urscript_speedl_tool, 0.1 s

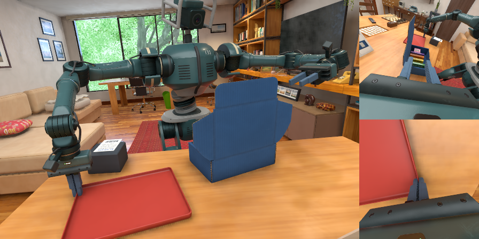R -337 361 526, 0 100 0, -96 -1 -27, 3. L 414 111 734, -89 30 -34, -36 -1 93, 32. Base. Camera 377, -2 29 96, 100 7 0

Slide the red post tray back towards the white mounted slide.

speedl(in_tool([-0.003, -0.005, 0.000, 0.00, -0.01, 0.84]), a=5) # right
rq_move(245) # right
speedl(in_tool([0.000, 0.000, 0.000, 0.00, 0.00, 0.00]), a=5) # left
rq_move(182) # left
set_base([0.000, 0.000, 0.00])
